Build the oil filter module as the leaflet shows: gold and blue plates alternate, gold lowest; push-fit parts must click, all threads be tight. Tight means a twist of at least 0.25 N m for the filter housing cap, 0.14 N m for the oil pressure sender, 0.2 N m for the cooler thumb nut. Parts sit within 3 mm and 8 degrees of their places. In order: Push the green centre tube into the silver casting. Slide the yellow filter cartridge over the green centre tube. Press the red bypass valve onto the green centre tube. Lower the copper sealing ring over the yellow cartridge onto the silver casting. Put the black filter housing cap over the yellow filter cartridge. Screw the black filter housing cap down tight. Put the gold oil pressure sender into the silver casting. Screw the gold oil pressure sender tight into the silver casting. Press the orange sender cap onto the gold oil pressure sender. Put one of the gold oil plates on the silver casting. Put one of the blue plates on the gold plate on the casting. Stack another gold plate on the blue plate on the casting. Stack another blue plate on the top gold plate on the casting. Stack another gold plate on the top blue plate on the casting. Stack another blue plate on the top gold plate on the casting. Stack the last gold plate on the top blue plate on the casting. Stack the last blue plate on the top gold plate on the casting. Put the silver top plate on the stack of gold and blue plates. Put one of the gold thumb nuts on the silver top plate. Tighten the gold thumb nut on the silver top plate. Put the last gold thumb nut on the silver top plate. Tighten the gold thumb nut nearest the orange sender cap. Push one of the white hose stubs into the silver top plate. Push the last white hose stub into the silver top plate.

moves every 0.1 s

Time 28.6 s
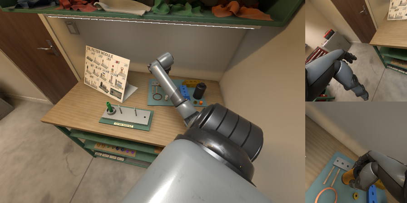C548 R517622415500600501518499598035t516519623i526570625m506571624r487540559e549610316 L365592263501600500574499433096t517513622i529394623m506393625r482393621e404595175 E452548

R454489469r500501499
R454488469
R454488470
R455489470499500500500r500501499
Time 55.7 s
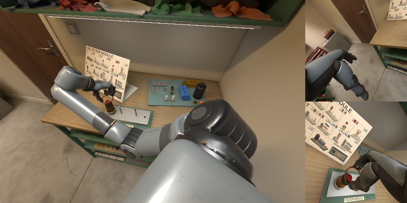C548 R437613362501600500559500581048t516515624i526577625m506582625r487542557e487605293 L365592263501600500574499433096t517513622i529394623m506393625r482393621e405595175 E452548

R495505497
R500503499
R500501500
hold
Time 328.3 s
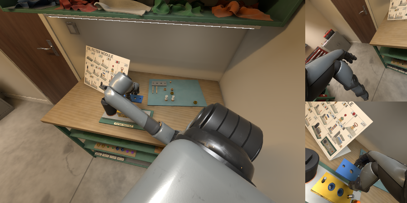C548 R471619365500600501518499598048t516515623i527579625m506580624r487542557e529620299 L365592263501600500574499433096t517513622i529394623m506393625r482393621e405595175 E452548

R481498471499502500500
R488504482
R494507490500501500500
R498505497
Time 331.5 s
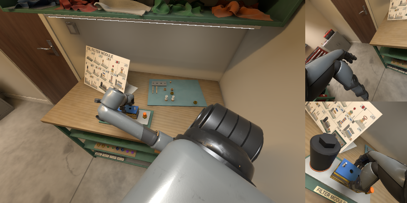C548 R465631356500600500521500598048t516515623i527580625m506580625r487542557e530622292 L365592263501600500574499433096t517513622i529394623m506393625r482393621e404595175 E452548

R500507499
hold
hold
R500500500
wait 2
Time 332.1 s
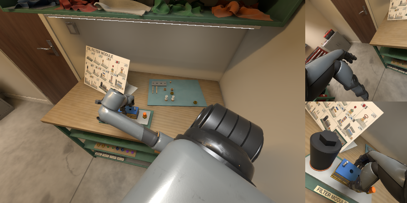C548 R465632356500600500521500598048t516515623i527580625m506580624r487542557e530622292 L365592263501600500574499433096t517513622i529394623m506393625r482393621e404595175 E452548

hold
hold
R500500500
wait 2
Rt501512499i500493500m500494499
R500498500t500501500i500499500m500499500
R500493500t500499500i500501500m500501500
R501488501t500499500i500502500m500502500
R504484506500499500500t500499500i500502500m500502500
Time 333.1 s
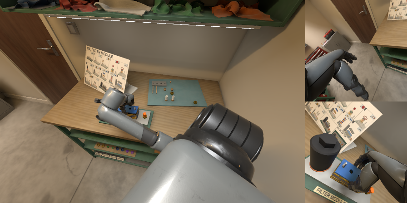C548 R465629356500600500521500598053t516513624i527581625m506582625r487542557e529622292 L365592263501600500574499433096t517513622i529394623m506393625r482393621e405595175 E452548

R508483513t500498500i500503500m500503500
R516489525500498500500t500492500i501508500m500508500r500499504e507497515
R523497536500497500500t500487500i501512500m500513500r500499505e514496516
R527502543501497500500t500488500m500510500r500499505e517496515
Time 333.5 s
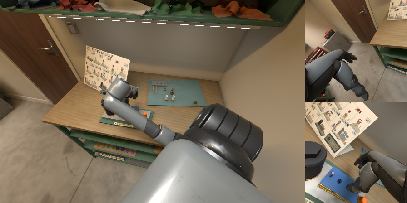C548 R471625366500600500518500598068t516505624i527590625m506590625r487541560e532621298 L365592263501600500574499433096t517513622i529394623m506393625r482393621e405595176 E452548

R528505545501498500500r500499505e516495514
R529507545500498500500m500501500r500499504e516495514
R529507545500497500500r500500503
R528508545501497500500r500500502
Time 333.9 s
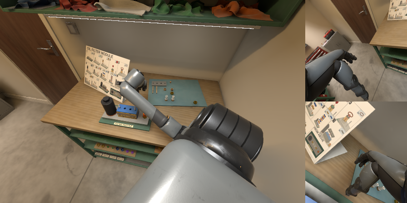C548 R483627386500600499514501599080t516498624i528594625m506595625r487540566e538618305 L365592263501600500574499433096t517513622i529394623m506393625r482393621e405595175 E452548

R529508545501497500500
R529508545501497500500
R528507545501497501500
R528507545501497501500
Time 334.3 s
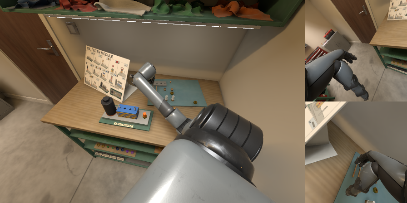C548 R496631405500600499509501600081t516498624i528595625m506595625r487540567e542614312 L365592263501600500574499433096t517513622i529394623m506393625r482393621e404595175 E452548

R529508545501498500500e509486521
R529508545501498500500
R528508545501497500500
R525510541501497500500
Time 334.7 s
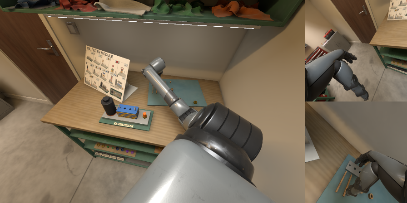C548 R508634424500600499505501600081t516498624i528595625m506595625r487540567e544608321 L365592263501600500574499433096t517513622i529394623m506393625r482393621e404595175 E452548

R522511536501498500500
R516512526
R510511516501499500500
R505508507
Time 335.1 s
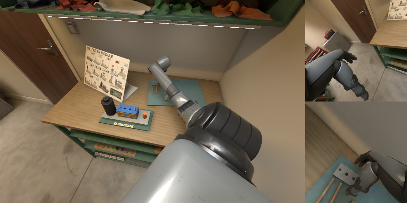C548 R515639436500600500502500600081t516498624i528595625m506595625r487540567e543602327 L365592263501600500574499433096t517513622i529394623m506393625r482393621e404595175 E452548

R502504502
R500502500
hold
hold
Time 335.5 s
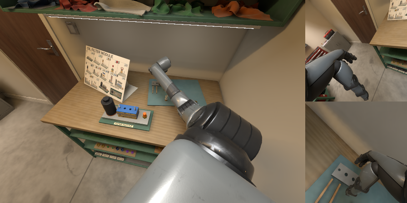C548 R516640437500600500502500600081t516498624i528595625m506595625r487540567e543602328 L365592263501600500574499433096t517513622i529394623m506393625r482393621e404595175 E452548

hold
R500505500t501504500i500496500m500495500
R499509500
R499512500t500504500i500496500m500495500
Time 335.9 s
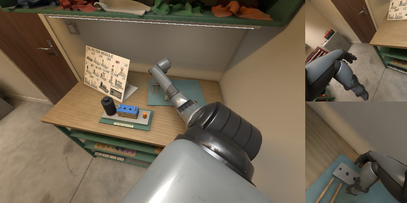C548 R515642437500600500502500600073t517502624i528591625m506591625r487540567e543603327 L365592263501600500574499433096t517513622i529394623m506393625r482393621e404595175 E452548

R499513500t500504500i500496500m500495500
R500514500t500504500i500496500m500495500
R500513500t500504500i500496500m500495500
R500510500t500504500i500496500m500495500
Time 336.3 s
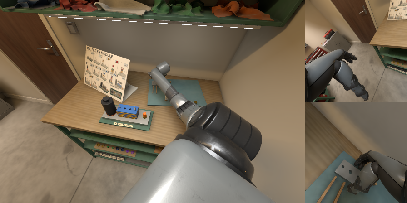C548 R515648437500600500502500600063t517506624i527586625m506585625r487540567e542603327 L365592263501600500574499433096t517513622i529394623m506393625r482393621e404595175 E452548

R500506500t500504500i500496500m500495500
Rt500504500i500496500m500495500
R500502499t500504500i500495500m500495500
Rt500504500i500495500m500495500
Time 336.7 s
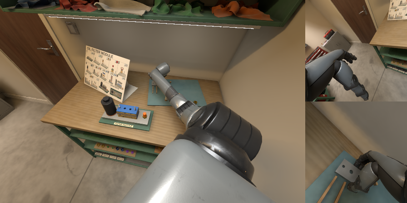C548 R515649437500600501502499600054t517510624i527581625m506581625r487540567e542603327 L365592263501600500574499433096t517513622i529394623m506393625r482393621e404595176 E452548

Rt500504500i500495500m500495500
R500502499t500504500i500501500m500494500
Rt500499500i500501500
Rt500504499i500497499m500498499
Rt501513499i499492499m500494498r500500498
Rt501522497i499489499m500489497r500500497
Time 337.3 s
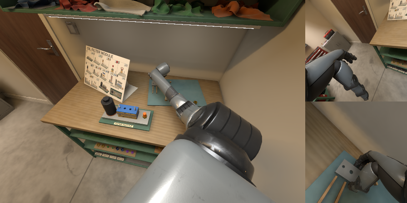C548 R515649437500600501502499600050t517513623i526579624m506579624r487540566e542604327 L365592263501600500574499433096t517513622i529394623m506393625r482393621e404595176 E452548

Rt502524496i499488498m500488497r500500497
Rt502525496i499487498m500487497r500500497
Rr500500497
Rr500500497
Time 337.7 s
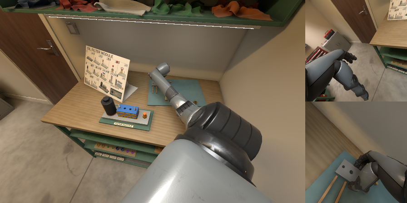C548 R515649437500600500502500600048t517513624i526578624m506578624r487540562e542603327 L365592263501600500574499433096t517513622i529394623m506393625r482393621e404595176 E452548

R500500500r500500497
R500498500
R500493499r500501497
R498487495
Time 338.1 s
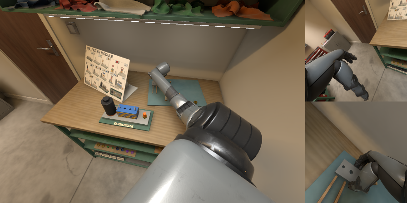C548 R515648437500600500502500600048t517513624i526578624m506578624r487540559e542604326 L365592263501600500574499433096t517513622i529394623m506393625r482393621e404595175 E452548

R491481485
R484477474500502500500r500501499
R479478465
R475480460500502500500
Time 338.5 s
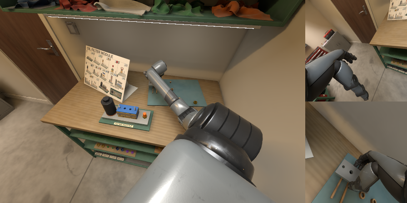C548 R508639425500600501504499600048t517513624i526578624m506578624r487542557e544608321 L365592263501600500574499433096t517513622i529394623m506393625r482393621e404595175 E452548

R473482458500503500500
R473483458499503500500e498511483
R473484457499502499500
R473484457499502499500
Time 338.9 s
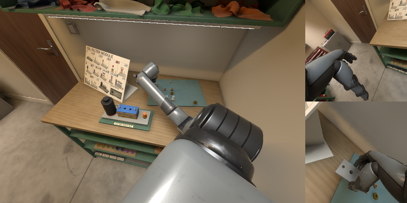C548 R496632406500600501508499600048t517513624i526578624m506578624r487542557e543614313 L365592263501600500574499433096t517513622i529394623m506393625r482393621e404595175 E452548

R473484456499502500500
R473484456499502500500
R473484457499503500500
R472484457
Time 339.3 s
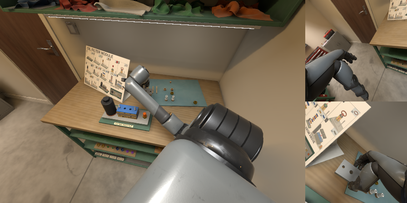C548 R485626388500600501512499599048t517513624i526578624m506578624r487542557e539618306 L365592263501600500574499433096t517513622i529394623m506393625r482393621e404595175 E452548

R472484457499502500500e486505491
R473485457499502500500e485504493
R473485457499502500500e483503492
R472485457500502500500e480502492
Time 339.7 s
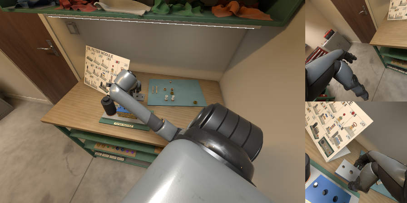C548 R473619369500600501515500599048t517513624i526578624m506578624r487542557e532620302 L365592263501600500574499433096t517513622i529394623m506393625r482393621e404595175 E452548

R475489461500502499500e481501492
R479494466499502499500e484501492
R485500476499502500500e490501493
R491506486
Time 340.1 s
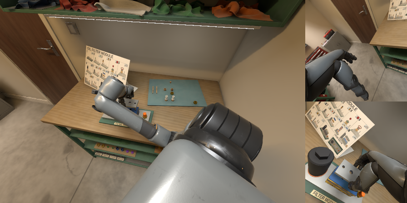C548 R465618357500600501518499598048t517513624i526578624m506578624r487542557e527620299 L365592263501600500574499433096t517513622i529394623m506393625r482393621e405595175 E452548

R496506495
R499503499
hold
hold
hold
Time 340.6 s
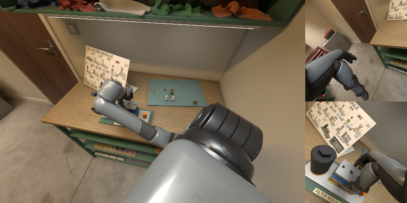C548 R464619356500600500518500598048t517513624i526578624m506578624r487542557e526621297 L365592263501600500574499433096t517513622i529394623m506393625r482393621e405595175 E452548

R500502500500500502500
R500504500500500504500
R501505500
R501504500
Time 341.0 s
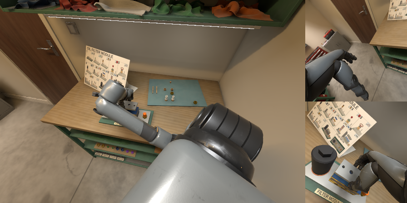C548 R464621356497600500518500598048t517513624i526578624m506578624r487542557e528621295 L365592263501600500574499433096t517513622i529394623m506393625r482393621e405595175 E452548

R500503500
R500502500
R500501501
R500501501
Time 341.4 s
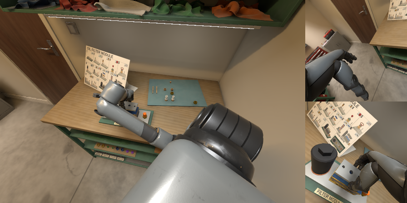C548 R464622356497600500518500598048t517513624i526578624m506578624r487542557e528621295 L365592263501600500574499433096t517513622i529394623m506393625r482393621e405595175 E452548

R501500500
R501500498
hold
R499500499
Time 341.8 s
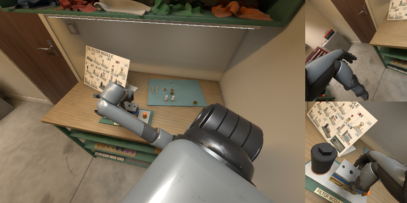C548 R464623356497600500518500598048t517513624i526578624m506578624r487542557e529622295 L365592263501600500574499433096t517513622i529394623m506393625r482393621e404595175 E452548

R499500500
R499500501
R500501501
hold
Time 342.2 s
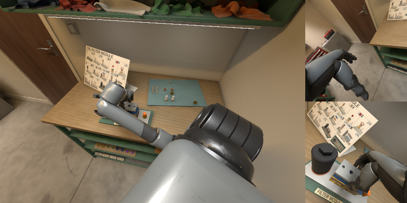C548 R464623356497600500518500598048t517513624i526578624m506578624r487542557e529622295 L365592263501600500574499433096t517513622i529394623m506393625r482393621e405595175 E452548

R501501500
R501501499
hold
hold
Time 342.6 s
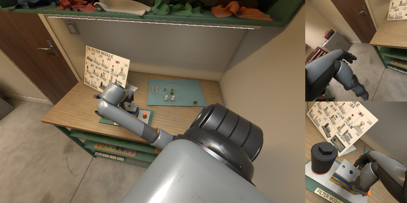C548 R464624356497600500518500598048t517513624i526578624m506578624r487542557e529622294 L365592263501600500574499433096t517513622i529394623m506393625r482393621e404595175 E452548

hold
R500506500
R501513500
R501513499t503525495r500501499e509501499
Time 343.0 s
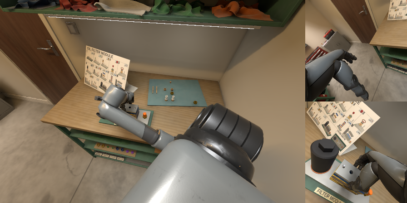C548 R465627356497600500518501598048t517513624i526578624m506578624r487542557e530622293 L365592263501600500574499433096t517513622i529394623m506393625r482393621e405595175 E452548

R500508499e509500504
R500504500
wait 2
Rt502519497i499491499m500491498
Rt501506500i500497500m500497500
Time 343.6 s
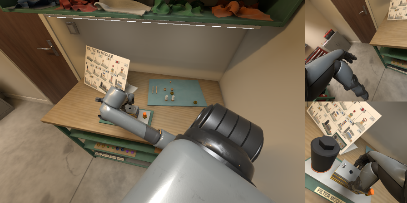C548 R464629356497600500518500598049t517513623i526578624m506578624r486543556e532622294 L365592263501600500574499433096t517513622i529394623m506393625r482393621e404595175 E452548

Rt500499500i500501500m500501500
Rt500499500i500501500m500501500
Rt500499500i500502500m500502500
Rt500498500i500502500m500502500
Rt500495500i501505500m500506500r500499502
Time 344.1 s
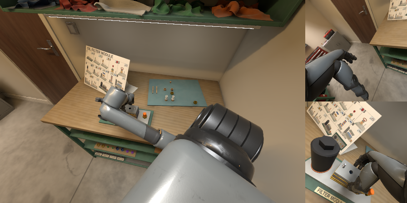C548 R464629356497600500518500598055t517510624i527581625m506581625r486543556e532622294 L365592263501600500574499433096t517513622i529394623m506393625r482393621e404595175 E452548

Rt500494500i501507500m500507500r500499505
Rt500496500r500499505
Rt500499500r500499505
R500499500r500499505
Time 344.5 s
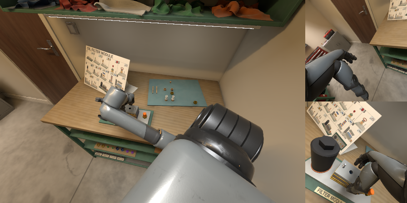C548 R464629356497600500518500598066t517505624i527587625m506587625r487541562e532622294 L365592263501600500574499433096t517513622i529394623m506393625r482393621e404595175 E452548

R500494500r500499505
R501487500
R507480501500501500500
R515477503500502500500
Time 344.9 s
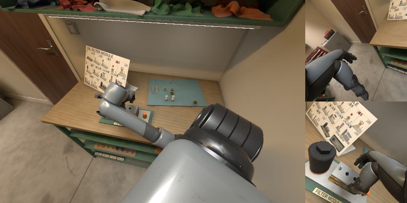C548 R467622357497600500519500598065t517506624i527588625m506587625r487540566e531622296 L365592263501600500574499433096t517513622i529394623m506393625r482393621e405595175 E452548

R530483507500504500500
R543492511499505500500
R549499512499505499500e529501494
R551503512500506499500e532500492
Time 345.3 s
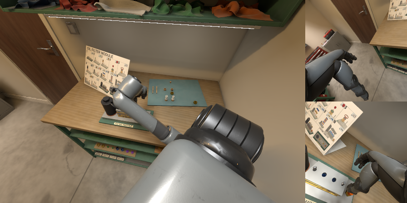C548 R485619361497600500526501597065t517506624i527588625m506587625r487540566e538622295 L365592263501600500574499433096t517513622i529394623m506393625r482393621e404595175 E452548

R550506513501506499500
R550508513500505499500
R550508512500505499500
R551507512500506499500
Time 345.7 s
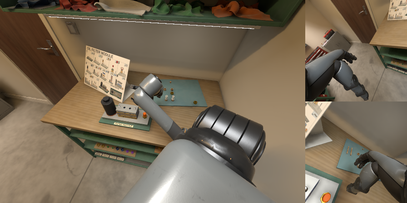C548 R504622366497600500533501595065t517506624i527588625m506587625r487540566e551621288 L365592263501600500574499433096t517513622i529394623m506393625r482393621e405595175 E452548

R551507512500506499500
R550508512500506499500e523495486
R550508512501506499500e522494487
R550507513501505499500e519495487
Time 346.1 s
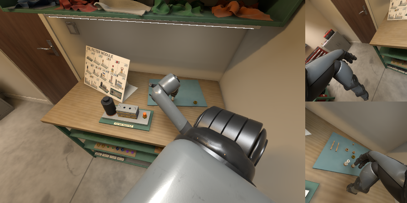C548 R529626372498600500542500591065t517506624i527588625m506587625r487540566e561619282 L365592263501600500574499433096t517513622i529394623m506393625r482393621e404595175 E452548

R550508513500505499500e516495489
R550508512500506499500e515494491
R550507512501506499500
R550507512501505499500
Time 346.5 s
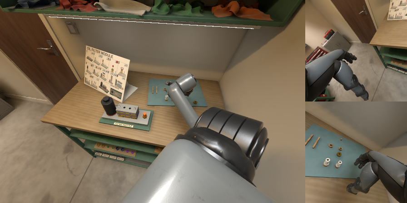C548 R551629377499600500549500587065t517506624i527588625m506587625r487540566e567617278 L365592263501600500574499433096t517513622i529394623m506393625r482393621e404595175 E452548

R550508512500505499500 L500500500
R549509512500506499500
R545510512500506500500
R539511510500504500500
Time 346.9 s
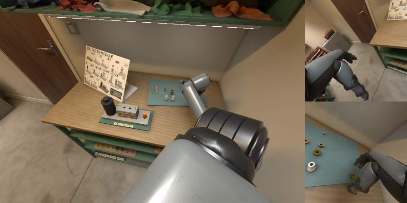C548 R571633382499600499555501583065t517506624i527588625m506587625r487540566e571615278 L365592263501600500574499433096t517513622i529394623m506393625r482393621e404595175 E452548

R528511507501503499500e508496499
R518510504501503499500
R508507502
R502504500
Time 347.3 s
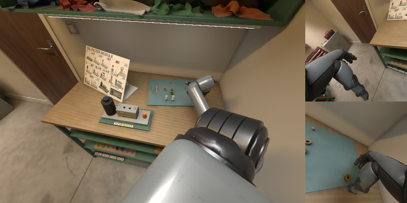C548 R578637384500600500558500582065t517506624i527588625m506587625r487540566e573614278 L365592263501600500574499433096t517513622i529394623m506393625r482393621e404595176 E452548

hold
hold
hold
R499505500t500506500i499494500m500494500
R497511501t500511500i499489500m500489500
